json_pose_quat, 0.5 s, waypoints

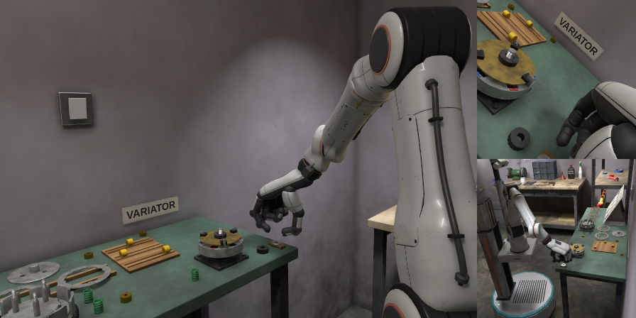R 463 -375 34, 4 0 -100, 100 -2 4, 18, tips 24 39 155, 24 94 157, 9 61 105, -14 57 94, -30 56 85. Camera 66 444 370, 53 -84 -14, -85 -53 -3
{"arm": {"position": [0.463, -0.375, 0.034], "rotation": [0.013, 0.712, 0.701, 0.015], "gripper": 0.018, "thumb": [0.024, 0.039, 0.155], "index": [0.024, 0.094, 0.157], "middle": [0.009, 0.061, 0.105], "ring": [-0.014, 0.057, 0.094], "little": [-0.030, 0.056, 0.085]}}

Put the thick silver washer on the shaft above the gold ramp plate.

{"arm": {"position": [0.463, -0.374, 0.006], "rotation": [0.012, 0.711, 0.703, 0.013], "middle": [0.009, 0.062, 0.105], "little": [-0.030, 0.056, 0.084]}}
